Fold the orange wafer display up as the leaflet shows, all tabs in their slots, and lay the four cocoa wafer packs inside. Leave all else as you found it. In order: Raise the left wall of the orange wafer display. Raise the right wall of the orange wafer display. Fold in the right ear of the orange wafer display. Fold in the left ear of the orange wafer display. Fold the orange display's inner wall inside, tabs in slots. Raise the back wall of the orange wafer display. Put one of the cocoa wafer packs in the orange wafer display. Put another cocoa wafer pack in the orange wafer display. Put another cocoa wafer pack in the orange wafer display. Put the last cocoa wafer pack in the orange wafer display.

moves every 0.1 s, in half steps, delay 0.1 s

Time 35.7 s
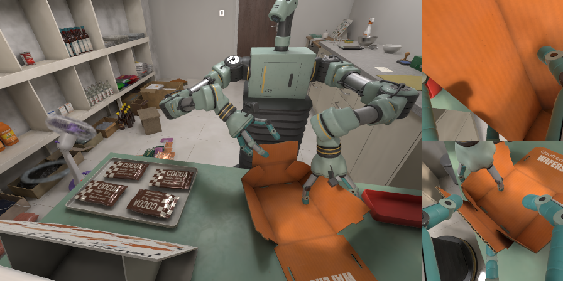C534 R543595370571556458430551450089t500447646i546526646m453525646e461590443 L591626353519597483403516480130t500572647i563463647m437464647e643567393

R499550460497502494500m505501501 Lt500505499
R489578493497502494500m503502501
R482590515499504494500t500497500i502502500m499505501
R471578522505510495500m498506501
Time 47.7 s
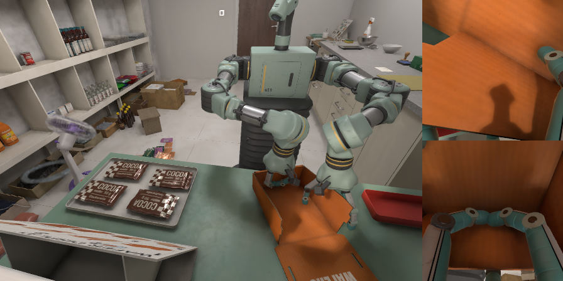C534 R552629368498600509405495532005t500488640i505497636m488509640e504567412 L589626342515598489409519538129t500572647i563463647m437464647e635564392

R500492500490498497500t500495502i506507505m501497501
R502492498492498497500t500488505i518513510m490504506 Lt500496501
R502494498492498499500t500486505i519515510m488505507
R502496500494500499500t500489503i515513506m488506505
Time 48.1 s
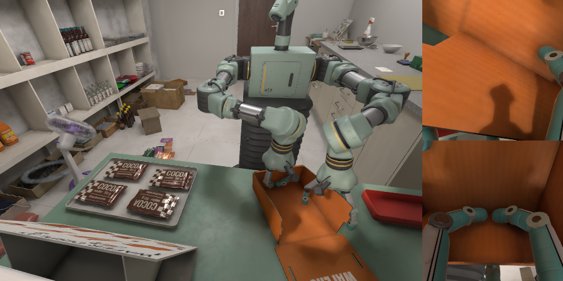C534 R552628368500600503405499532021t500480644i515505643m483510644e500567413 L589626342515598489409518538129t500572647i563464647m437464647e635564392

R502492502494500499500t500496501i506506502m495503502 Lt500497501
R500468502i501502500m499501500
R500442502
R500418502i499500500
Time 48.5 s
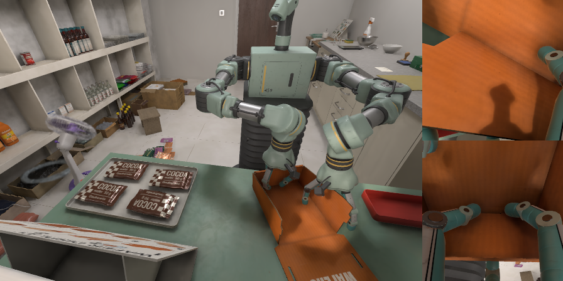C534 R552626367500600500405500532039t500473646i524513646m476514647e499567413 L589626342515598489409518538129t500573647i563464647m437464647e635564392

R501408504 Li501500501
R498416512
R497432523
R496468527 Li500501500
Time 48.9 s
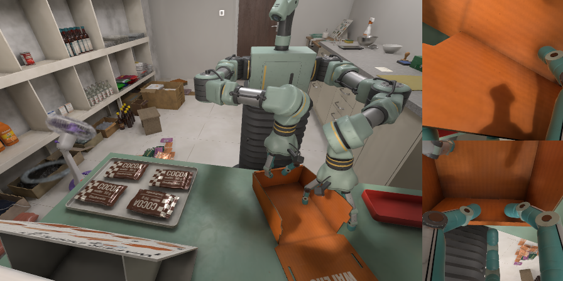C534 R552612368500600500405500532038t500473646i523513647m476514647e499558414 L589626342515598489409518538130t500573647i564463647m437464647e635564392

R497500525
R498526516 Lt500497501i499500499
R499536508
R501538504
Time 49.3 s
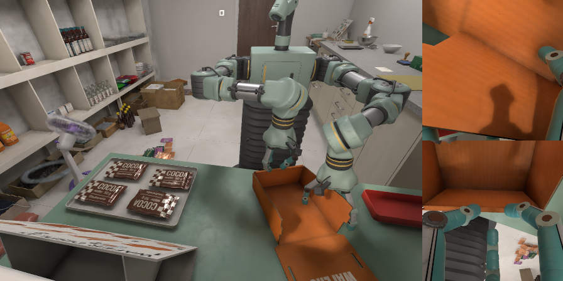C534 R551611371500600499405501532038t500473646i524513646m476514647e496556415 L589626342516598489409519538130t500573647i563464647m437464647e635564392

R499542504
R499536504i500500501m502499500
R499528504t500503500i496497500m507496498
R499508504t500507498i490494497m512493495e506510497
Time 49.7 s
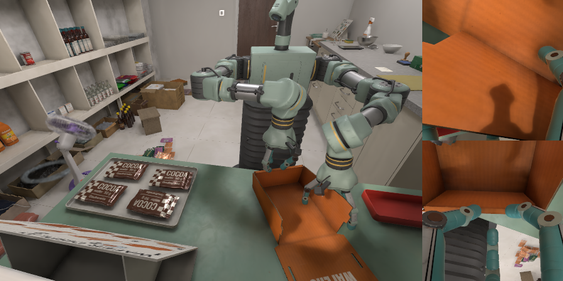C534 R552611371501600498405502532037t500474645i524514645m477513647e496557415 L589626342516598489409519538130t500573647i563464646m437464647e635564392

R499490504t500512496i485490494m516491492
R499486504t500511497i487492495m510494495
Rt500493503i507504504m489506504
Rt500489504
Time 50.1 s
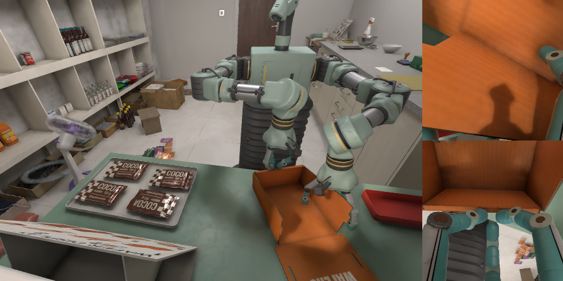C534 R551610372500600500405500532010t500484642i511507641m491505640e496557415 L589626342515598489409518538130t500573646i563464646m437464647e635564392

R500494502m488507505
hold
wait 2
R496490499t500498500i503501500m497502500 L505500503
R492482497t500496500i504502500m496503500 L505484505497498490500
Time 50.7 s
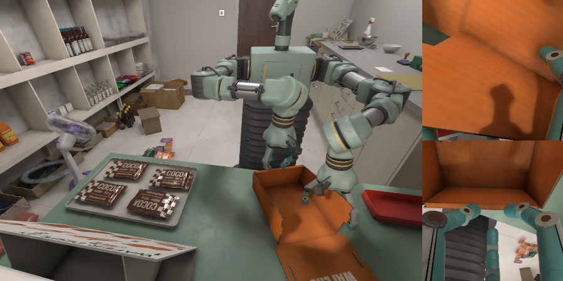C534 R551609372500600500405500532037t500473646i523513647m477513647e496556415 L589626342516598489409519538130t500573646i563464646m437464647e635564392

R487474496i504502500 L503466510495490491500
R485470496t500496500i503502500m497502500 L502448516493478495500
R486468498t500497500i503502500m497501500 L497434525490468499500t500501500
R486468500t500496500i504502500m496502500 L498428527490464501500t500502499
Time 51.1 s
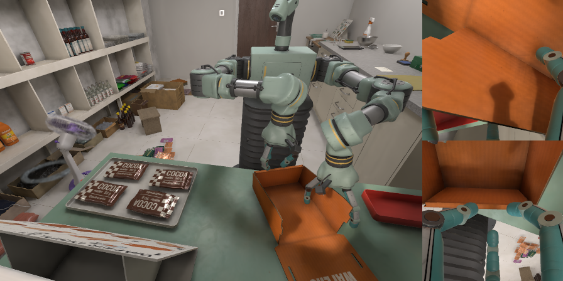C534 R550607371500600500405500532046t500469646i527515647m473516647e495554415 L590623343519598489408522534128t500570648i563464646m437464647e635561392

R488470498t500497500 L497418523492470501500
R487470496t500496500i503502500m496502500 L498406514494478501500t500502499
R487470494t500497500i503502500m497502500 L499390510496486501500t500501500
R487472496 L501386506
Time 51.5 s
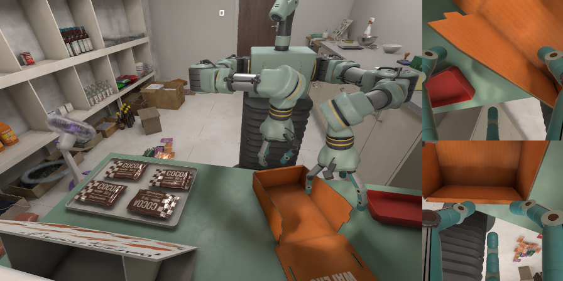C534 R548602370500600500405500532054t500464646i531517647m469518647e495550416 L589610346520597487404522517129t500572647i563464646m437464647e636553393

R490478499 L501410506
L501446504
hold
hold
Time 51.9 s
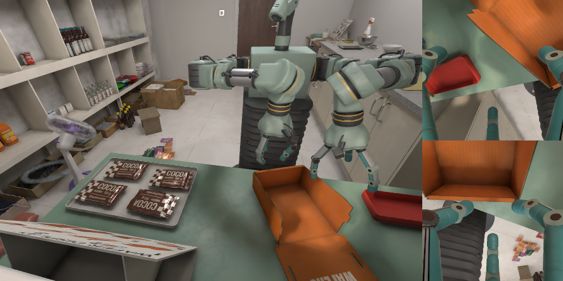C534 R546598369500600500405500532059t500462646i533519647m467519647e494548417 L589596346520597487403522513130t500573647i563464646m437464647e635543395

hold
hold
hold
hold
R501498504 L503498504
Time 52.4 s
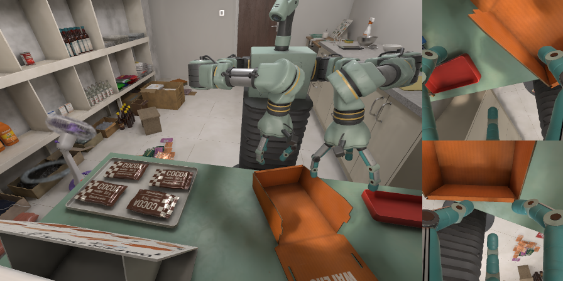C534 R546599369500600500405500532059t500462646i533519647m467519647e494548417 L589595346521597487403522514130t500573647i563464646m437464647e635542395

R501498504
hold
hold
hold
B506496503
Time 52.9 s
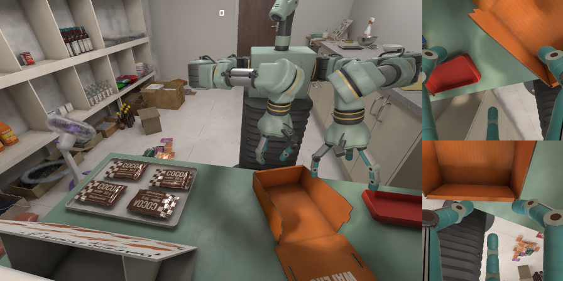C534 R546599369500600500405500532059t500462646i533519647m467519647e494548417 L589595346521597487403522514130t500573647i563464646m437464647e635542395

B517490509
B529483516
B537477520
B543474523
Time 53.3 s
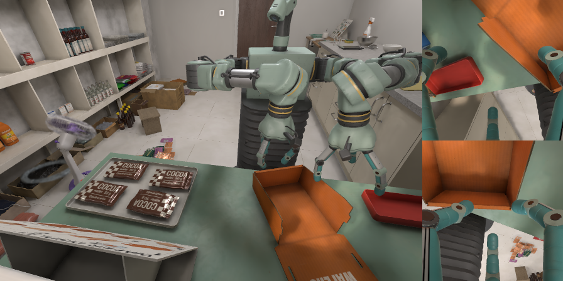C534 R545598362500600500404500529059t500462646i533519647m467519647e492548410 L589595340521597487403522511130t500573647i563464646m437464647e633543391

B545473524
R501494508498500500500 B542475522
B535479519
B525485514
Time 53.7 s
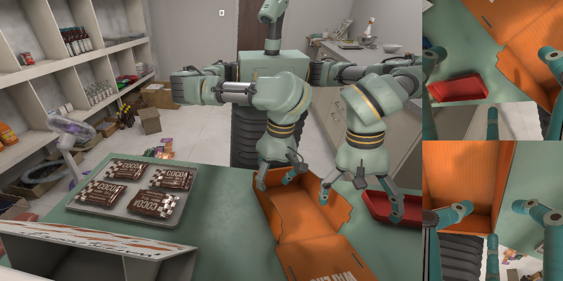C534 R540599343500600501403500523059t500462646i533519647m467519647e485548388 L585596324522597489403522505130t500573647i563464646m437464647e627542379

B514492508
hold
hold
hold
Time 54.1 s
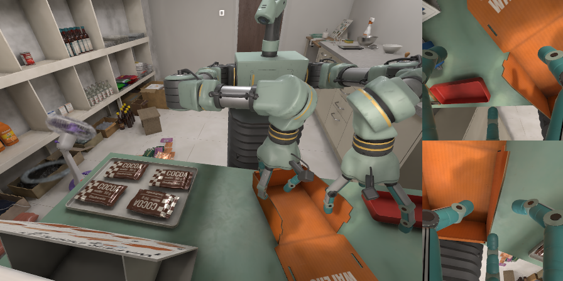C534 R539599338500600500402500521059t500462646i533519647m467519647e483548379 L585595320522597489403522502130t500573647i563464646m437464647e626542374

hold
hold
hold
hold
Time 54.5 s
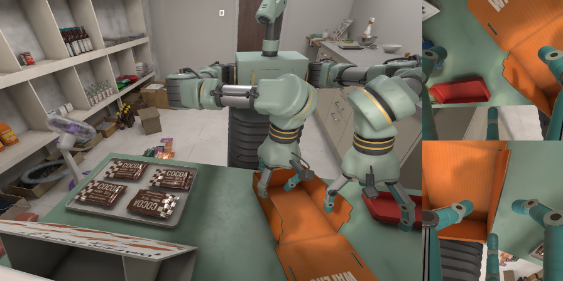C534 R539599338500600500402500521059t500462646i533519647m467519647e483548380 L585595320522597490403522503130t500573647i563464646m437464647e625542374

hold
hold
hold
hold
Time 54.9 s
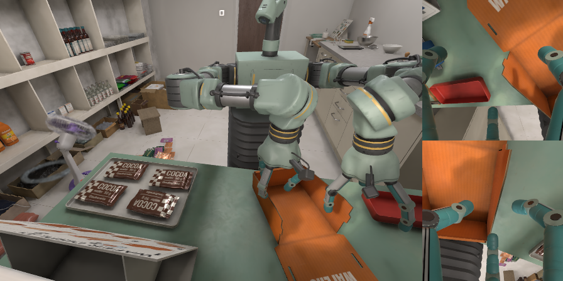C534 R540598338500600500402500521059t500462646i533519647m467519647e483548380 L586595320522597489403522503130t500573647i563464646m437464647e625542374

R491492505503506490500t500498500i501501500m499501500 L510494513500496514500m501500500
R481486509505512481500t500496500i504502500m496502500 L517490524502492530500t500499500i499501500m500499500
R471480512508516473500t500496500 L529486532504488544500i499500500m501500500
R467478511508518469500t500496500i503502500 L531488536505486548500i499500500m499500500
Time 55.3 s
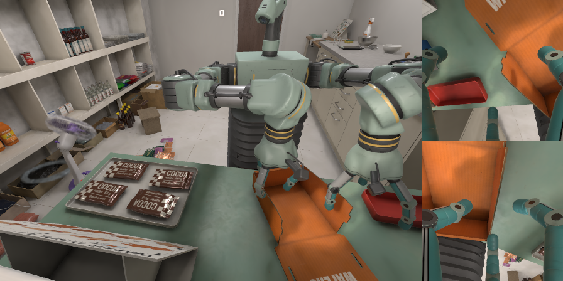C534 R538598339506600502403505524064t500460646i535520647m465520647e480549380 L587595322514599490401514500129t500573647i563464646m437464647e630543374

R467482509508518469500t500496500i503502500m497502500 L533492534505486550500t500496501i495503502m505503501
R466490505510518468500t500496500i503502500m496502500 L533500532505486550500t500499500i500501500m501501500
R472502502510518468500t500497500i503502500 L532508524505486550500t500497501i495503501m504502501
R479512497510518466500t500497500i504502500m496502500 L530518516503486550500t500502499i502499499m498499499
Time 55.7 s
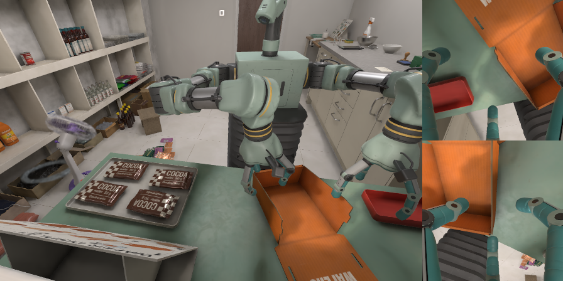C534 R533595340525597505409522535073t500455646i539522647m461522647e468555384 L591594327484599492402484492123t500570647i560466647m439465647e651553378

R487518492510520466500t500497500m497502500 L529526508503484550500t500498500i496502500m504502500
R492520489510518468500t500496500i504502500m497502500 L529530502505484550500t500501499i501499499m498499499
R494520489510518468500t500496500i503502500m497502500 L528532496505486550500i502499500m499499500
R498522488508518469500t500496500i503502500m497502500 L525532493505486550500t500501500
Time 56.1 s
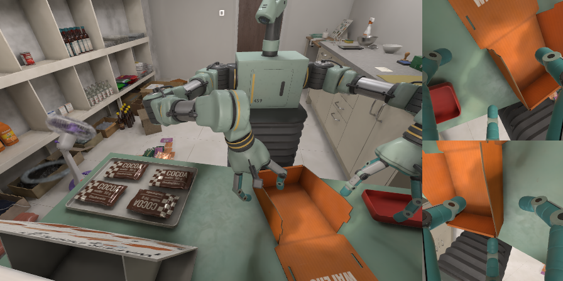C534 R532598338540591507417533544081t500451646i542524647m458524647e464562386 L595598328462592492409461484122t500570647i559466647m440466647e661563382

R498522488508520469500t500497500i503502500m497502500 L525534491503486550500i501499500e541594535
R500522488508520469500t500497500i504502500m496502500 L523536491503486548500t500499500m499500500e533594536
R502522488510520466500t500497500 L521538491503486548500m501501500
R503522490510518466500t500496500i503502500m497502500 L517538492503486548500i499501500
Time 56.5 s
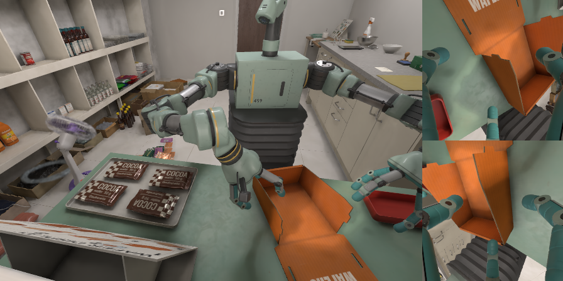C534 R532602336556583506429544554089t500447646i546526647m454526647e460571388 L598604326440579490424439477125t500570647i560465647m438465647e669577388

R505522491510518466500t500496500i503502500m497502500 L513540494505486550500t500496501i496503501m504502501
R507520493508518469500t500496500i503502500m497502500 L511540494505486550500t500499500i499501500m501500500
R512518496508518469500t500497500i503502500m496502500 L506540497505486550500t500497501i496502501m504502501
R516516500508518469500t500497500i503502500 L498540500503486548500t500501499i501499499m500500499
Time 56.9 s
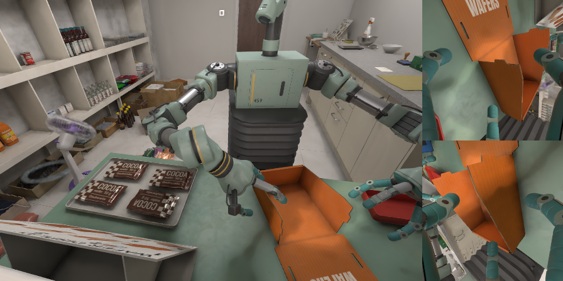C534 R534605334570571504443552563097t500443646i549528647m451528647e458581390 L599610325422561486445422471119t500568647i558467647m441466648e672591395

R525518507508516471500t500495500i505503500m495503500 L482542502502486546500t500497500i495503500m504502500
R534518514507514475500 L469542506501488540500t500501499i502499499m499499499
R530514512506510483500 L471532506502490528500t500501500
R519506509503506490500 L480518505
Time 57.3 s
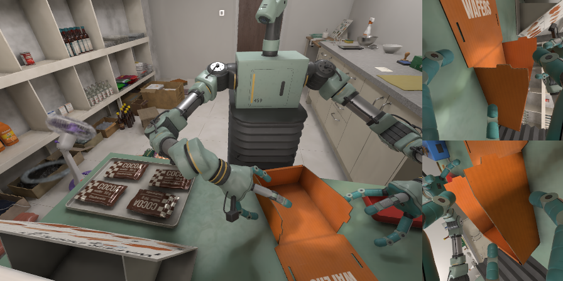C534 R539608335581559500458557571108t500438646i554531647m446531647e458592394 L596617325410539481469411466118t500567647i558467647m442466647e671607402

L492504503501498506500i501499500
R503498504
hold
hold
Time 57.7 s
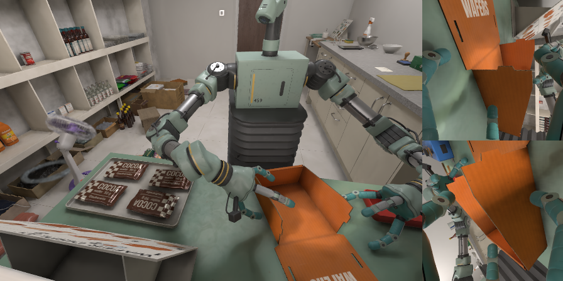C534 R540608335582557499460558571109t500437646i554531647m446531647e458594395 L595617325409537480472411465120t500568647i559466647m442466647e670609403

hold
L498498502
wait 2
R523498507 L478496499500496498500
R544498510e528514486 L459496497500490498500
R554498511 L453496498499486496500
R546496510 L462496499502486498500
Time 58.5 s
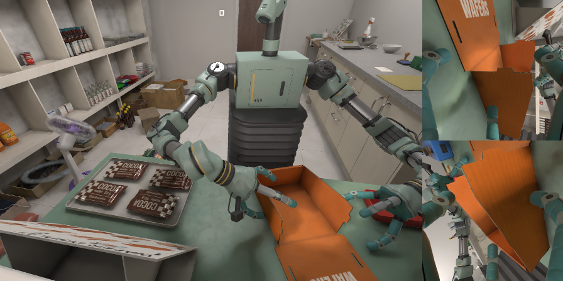C534 R542609336582557499460558571109t500437646i554531647m446531647e459594394 L593617324410537479471411465120t500568647i559466647m441466647e669609402

R529486506 L476492499512488502500
R519476507 L484490498523492509500m500501500
R513466504 L489488495534494514500m500503501
R509460505i493496501 L491488495541498519500m500505501
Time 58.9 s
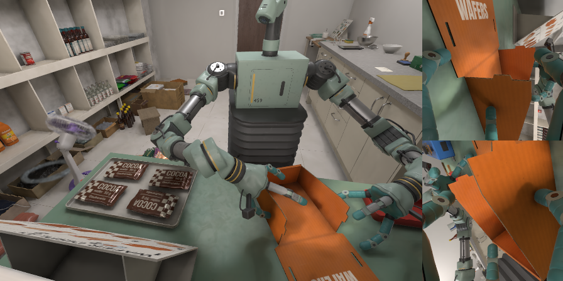C534 R548607336581558499460558571115t500437646i562536645m446531647e462594392 L588617324411538475475413457122t500568647i559466647m441461646e668610401

R507466505i489494502 L487490496533510520500m501506501
R507474505i487493503 L481492495519522520500m502508501
R507488505i485492503 L477494495500530518500m502509502
R505498505i483491503 L475492495487530512500m502509502
